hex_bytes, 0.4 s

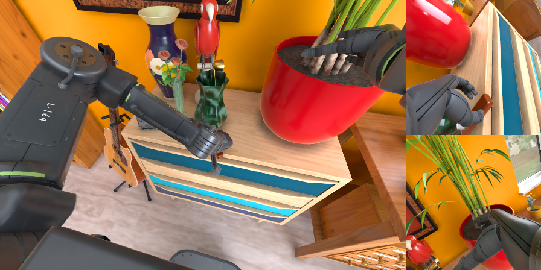R 220 122 313, -46 38 80, 85 -6 52, 81, tips 13 -10 103, 18 89 104, 3 90 105, -11 90 102, -24 88 86. L 56 495 350, -18 94 29, -85 0 -53, 31, tips 13 -21 103, 20 -65 105, 5 -64 104, -8 -34 55, -18 -33 49. Camera 1371, 0 76 65, 100 0 0

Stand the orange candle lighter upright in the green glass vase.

8017FF80580080080000080080080080080080080080080080080080080080080082C8098A17F38048057F47EE8888138077E080E8007E4811800800800800800800
